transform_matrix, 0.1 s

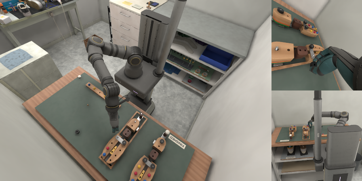R 477 198 95, -2 -1 -100, 77 64 -2, 15, tips 13 25 104, 18 53 105, 3 52 105. Base. Camera 630 386 773, -49 -30 -82, -59 80 7
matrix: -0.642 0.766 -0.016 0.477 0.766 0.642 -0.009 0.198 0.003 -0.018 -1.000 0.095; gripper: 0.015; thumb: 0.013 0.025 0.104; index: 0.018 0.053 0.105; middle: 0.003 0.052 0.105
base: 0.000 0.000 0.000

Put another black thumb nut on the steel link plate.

matrix: -0.522 0.853 0.000 0.506 0.853 0.522 -0.008 0.232 -0.007 -0.004 -1.000 0.092; gripper: 0.001; thumb: 0.013 0.036 0.101; index: 0.017 0.047 0.103; middle: 0.004 0.047 0.104
